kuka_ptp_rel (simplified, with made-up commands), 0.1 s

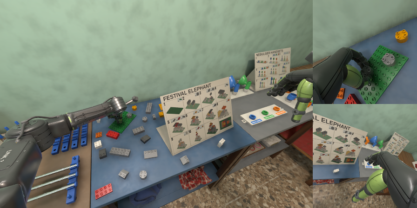R joints 91 67 -55 114 -102 96 -138, 450 -309 356, 0 0 -100, 100 1 0, 96, tips 15 -12 123, 21 106 124, 4 106 125, -13 107 122, -28 104 102. L joints 65 42 -79 80 35 -80 95, 588 327 28, 2 0 -100, -64 -76 -1, 25, tips 15 -27 124, 24 -67 125, 7 -67 124, -10 -43 56, -22 -41 51. Torso joints 401. Base. Camera 104 13 600, 75 13 -65, 17 -99 0

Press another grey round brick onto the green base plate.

L: PTP_REL {A1 -0.08, A2 -0.14, A3 -0.02, A4 -0.14, A5 -0.07, A6 0.05, A7 0.06}
L: GRIP(9.9)
